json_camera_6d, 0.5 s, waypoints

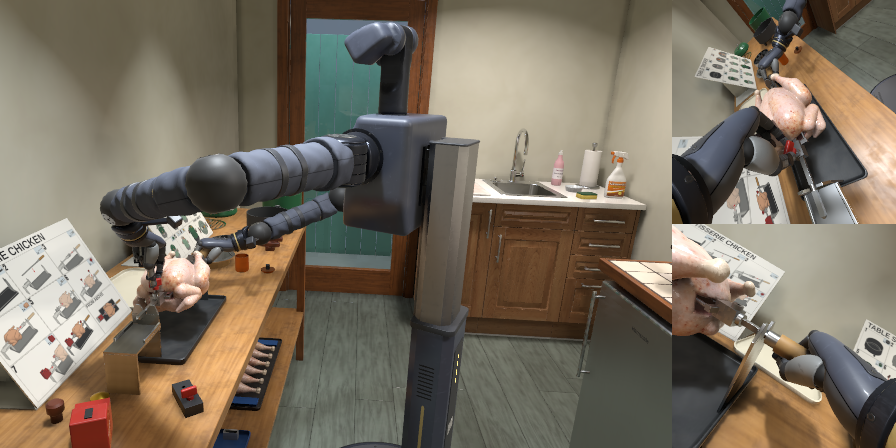R -425 138 1434, -55 84 -3, -81 -54 -24, 0, tips 40 75 93, 20 37 70, 6 36 68, -9 33 62, -21 32 59. L -417 127 1096, -4 96 27, -3 27 -96, 4, tips 16 -33 125, 15 -61 126, 6 -43 75, -10 -40 66, -21 -39 59. Base. Camera 613, 4 -96 -27
{"right": {"position": [-0.425, 0.138, 1.434], "rotation": [0.213, 0.108, -0.971, -0.808, -0.539, -0.237], "gripper": 0.000, "thumb": [0.040, 0.075, 0.093], "index": [0.020, 0.037, 0.070], "middle": [0.006, 0.036, 0.068], "ring": [-0.009, 0.033, 0.062], "little": [-0.021, 0.032, 0.059]}, "left": {"position": [-0.417, 0.127, 1.096], "rotation": [0.999, 0.044, -0.019, -0.030, 0.268, -0.963], "gripper": 0.004, "thumb": [0.016, -0.033, 0.125], "index": [0.015, -0.061, 0.126], "middle": [0.006, -0.043, 0.075], "ring": [-0.010, -0.040, 0.066], "little": [-0.021, -0.039, 0.059]}, "base": [0.000, 0.000, 0.000]}

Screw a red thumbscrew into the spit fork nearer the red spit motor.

{"right": {"position": [-0.423, 0.132, 1.430], "rotation": [0.209, 0.005, -0.978, -0.811, -0.558, -0.176], "gripper": 0.000, "thumb": [0.037, 0.086, 0.080], "index": [0.022, 0.039, 0.065], "middle": [0.006, 0.039, 0.064], "ring": [-0.009, 0.036, 0.058], "little": [-0.019, 0.035, 0.056]}, "left": {"position": [-0.415, 0.126, 1.096], "rotation": [0.983, 0.083, -0.163, -0.180, 0.261, -0.949], "gripper": 0.000, "thumb": [0.009, -0.040, 0.122], "index": [0.016, -0.056, 0.124], "middle": [0.006, -0.043, 0.074], "ring": [-0.010, -0.041, 0.066], "little": [-0.021, -0.039, 0.059]}, "base": [0.000, 0.000, 0.000]}
